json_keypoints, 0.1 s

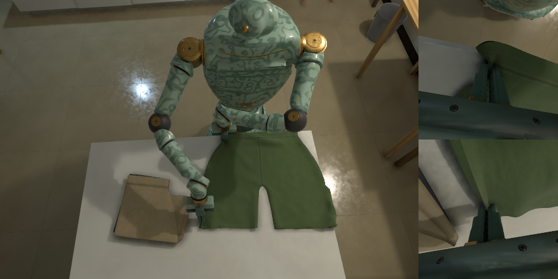R 687 -226 17, 48 1 -88, 0 100 0, 3. L 298 -115 15, 1 0 -100, -1 100 0, 5. Base. Camera 922 -146 1246, -45 -3 -89, 2 100 -4
{"right": {"points": [629.8, -226.2, 122.8, 686.9, -237.0, 17.3, 686.8, -214.1, 17.4]}, "left": {"points": [297.3, -114.8, 135.2, 298.3, -102.0, 15.3, 298.5, -127.3, 15.2]}, "base": [0.0, 0.0, 0.000]}

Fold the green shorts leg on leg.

{"right": {"points": [630.1, -222.5, 120.2, 687.4, -231.9, 14.6, 687.3, -211.9, 14.7]}, "left": {"points": [297.6, -110.3, 132.9, 298.6, -97.2, 12.9, 298.8, -123.4, 12.9]}, "base": [0.1, 0.0, 0.000]}
